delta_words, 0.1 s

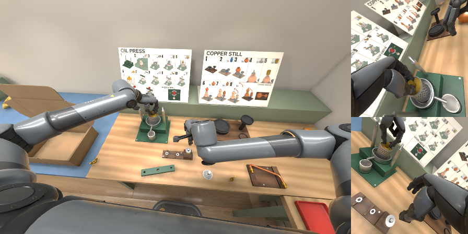R 68 506 310, 1 100 1, -6 -1 100, 64, tips 16 6 124, 27 87 125, 6 87 125, -13 40 66. L -131 495 462, 1 100 0, -76 0 -65, 9, tips 17 -32 124, 25 -58 125, 6 -58 125, -14 -43 56. Base. Camera 646, 0 76 65, 100 0 0

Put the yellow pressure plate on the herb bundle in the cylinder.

R right 0t500500500i500501500m500500500r500500500 L left 5 down 3 near 1 tipaway 0 close 9t502488497i499507498m500505498r500500500 B500500500
